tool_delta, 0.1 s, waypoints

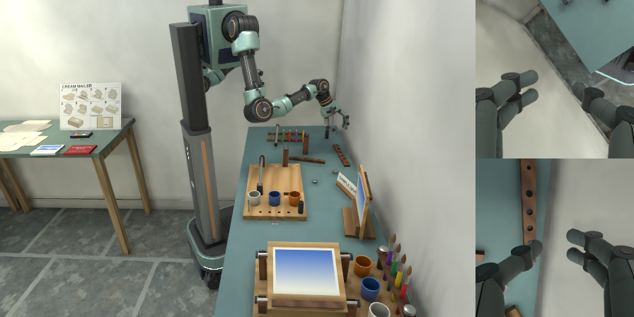R 443 620 1378, 49 87 2, 87 -49 11, 26, tips 0 -22 146, 12 21 147, -12 21 147. L 80 574 1845, 23 97 -5, -71 13 -70, 37, tips 0 28 145, 12 -26 147, -12 -26 147. Base. Camera 767, -3 48 88, 100 6 0

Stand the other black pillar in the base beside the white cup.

R526502521511502499501t500500500i500500500m500500500 L500500500500500500499t500500501i500501500m500501500 B500500501
